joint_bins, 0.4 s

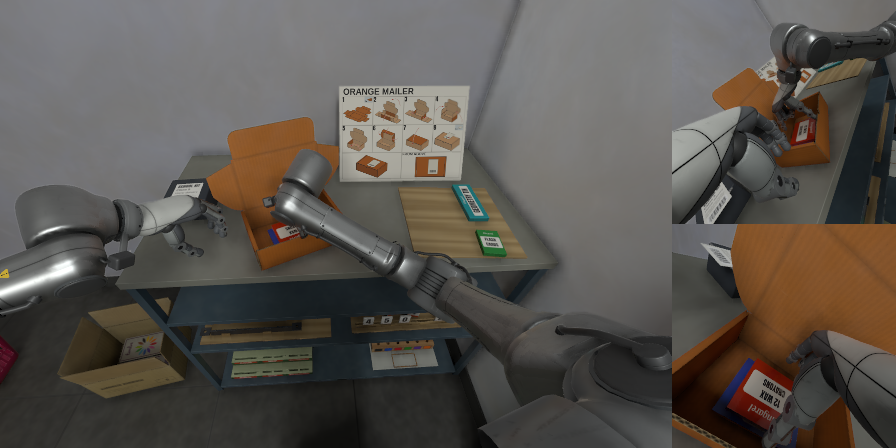R joints 41 20 -34 103 18 -92 42, 689 -96 899, 0 0 -100, 99 12 0, 71, tips 9 -8 133, 17 110 135, 7 47 80, -11 44 71. L joints 56 63 -61 128 53 -42 31, 591 93 983, 15 -21 -97, -56 79 -26, 40, tips 14 -23 134, 25 -79 135, 6 -79 136, -12 -79 131. Torso joints 705. Base. Head -19 44. Camera 134 -26 1408, 68 -24 -69, -32 -95 0

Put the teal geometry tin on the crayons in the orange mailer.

135 135 141 144 126 97 147 174 128 128 128 128 128 128 128 128 128 128 128 128 128 128 128 128 128 128 128 98 128 128 128 128 128 128 128 128 128 128 128 128 128 128 128 128 128 128
